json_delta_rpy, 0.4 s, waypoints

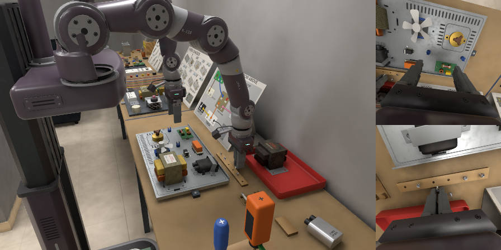R 506 -133 5, 1 0 -100, -1 100 0, 8. L 336 107 123, 0 0 -100, 0 100 0, 75. Base. Camera 92 -836 568, 27 85 -45, 95 -32 -3

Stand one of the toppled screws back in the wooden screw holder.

{"right": {"position": {"x": -1.9, "y": 0.6, "z": 0.3}, "rotation": {"roll": 0.0, "pitch": 0.2, "yaw": 0.0}, "grip": 0.07}, "left": {"position": {"x": 0.1, "y": 0.0, "z": 0.0}}}
